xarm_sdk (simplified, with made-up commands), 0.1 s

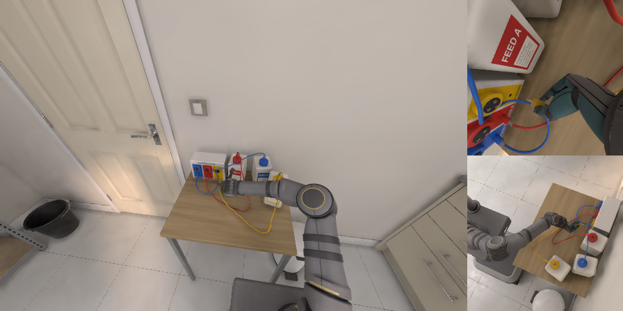R 564 311 52, 56 74 -36, 14 -52 -84, 3, tips 13 27 104, 13 50 106, 6 38 52. Base. Camera 25 170 699, 78 10 -62, 13 -99 0
arm.set_servo_cartesian([564.0, 311.2, 52.2, -113.3, -23.2, -27.4])
arm.set_gripper_position(37)
arm.move_thumb(13.0, 27.5, 104.3)
arm.move_index(13.1, 49.5, 105.7)
arm.move_middle(5.8, 37.5, 52.4)
base.move(0.0, 0.0, 0.0)

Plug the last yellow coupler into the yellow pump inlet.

arm.set_servo_cartesian([586.0, 311.1, 41.7, -111.9, -18.4, -33.9])
arm.set_gripper_position(0)
arm.move_thumb(14.9, 41.4, 100.3)
arm.move_index(15.1, 35.5, 100.7)
arm.move_middle(5.7, 37.8, 53.0)
base.move(0.0, 0.1, 0.0)
